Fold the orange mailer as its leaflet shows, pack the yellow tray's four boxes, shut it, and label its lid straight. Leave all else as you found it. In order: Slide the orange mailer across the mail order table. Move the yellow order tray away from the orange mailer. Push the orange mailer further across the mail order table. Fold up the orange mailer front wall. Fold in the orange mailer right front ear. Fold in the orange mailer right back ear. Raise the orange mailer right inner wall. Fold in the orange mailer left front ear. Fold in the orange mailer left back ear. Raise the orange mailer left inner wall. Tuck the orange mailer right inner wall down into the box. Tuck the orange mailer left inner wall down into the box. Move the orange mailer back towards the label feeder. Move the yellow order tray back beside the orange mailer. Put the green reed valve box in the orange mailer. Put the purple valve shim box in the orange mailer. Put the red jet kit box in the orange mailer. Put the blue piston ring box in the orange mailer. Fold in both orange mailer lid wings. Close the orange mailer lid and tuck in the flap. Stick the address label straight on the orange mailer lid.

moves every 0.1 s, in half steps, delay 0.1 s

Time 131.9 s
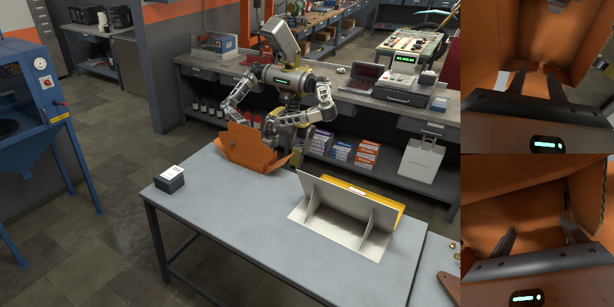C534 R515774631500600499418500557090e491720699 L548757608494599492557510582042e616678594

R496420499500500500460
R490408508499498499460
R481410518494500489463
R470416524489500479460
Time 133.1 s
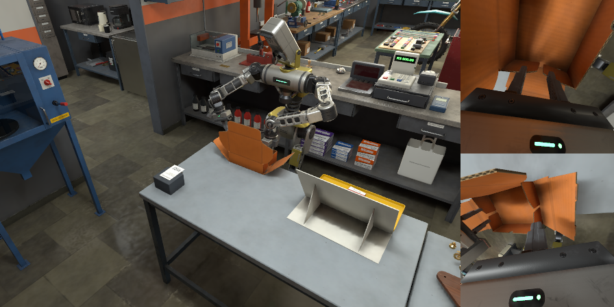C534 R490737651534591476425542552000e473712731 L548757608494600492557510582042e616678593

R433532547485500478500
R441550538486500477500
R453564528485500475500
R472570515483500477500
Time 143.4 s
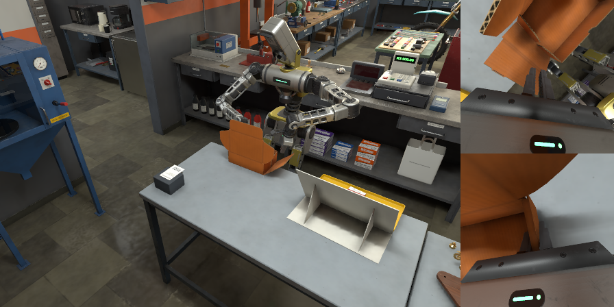C534 R497771632474588461418500557009e483722719 L567740600484595526504474597009e646675596

L523488481519468503491
L525494479519470503500
L522498479519470503500
L520504481519470503500
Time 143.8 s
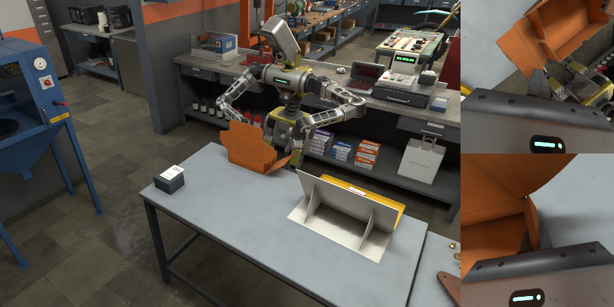C534 R497771632474588461418500557009e483722719 L572737596474590534483461590000e654676599

L522510482520470502500
L522516482520470502500
L520520481519470503500
L519526482519468503500
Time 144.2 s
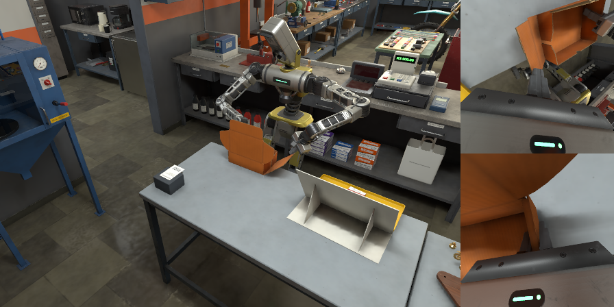C534 R497771632474588461418500557009e483722719 L577739592463584540464448577000e660677602

L518528484519468503500
L516528485519470503500
L511528488519470503500
L505528491519470503500
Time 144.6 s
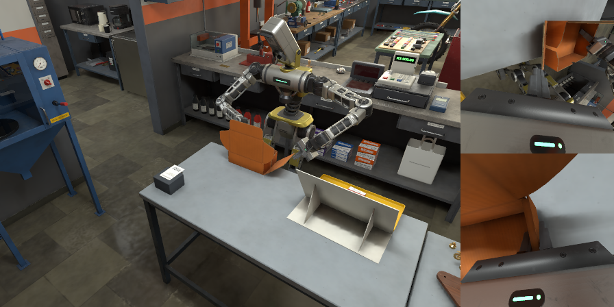C534 R497771632474588461418500557009e483722719 L581744588451577541449436558000e665680605

L496528499517472502500
L471540517510482501500e490506493
L446546535504494501522
L442512534
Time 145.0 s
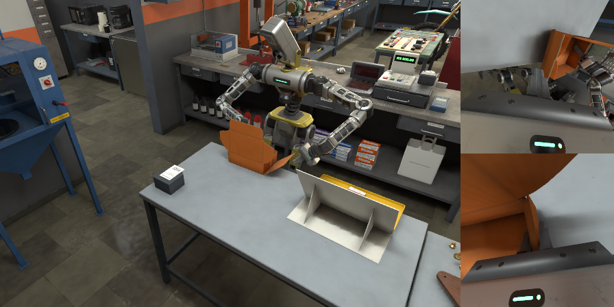C534 R497771632474588461418500557009e483722719 L579752589442571539441430539000e665682605

L453478530500500500530
L455466529
L452474532500500500519
L448488534
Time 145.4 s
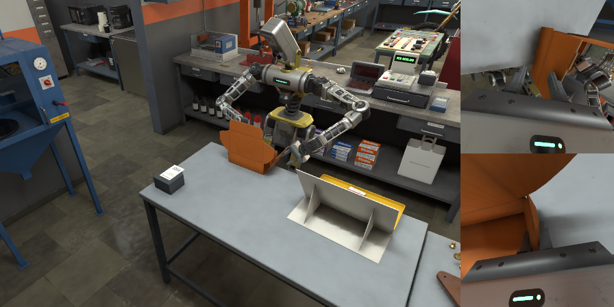C534 R497771632474588461418500557009e483722719 L568750597441571539441429539044e660682602

L450498531
L468500520
hold
hold
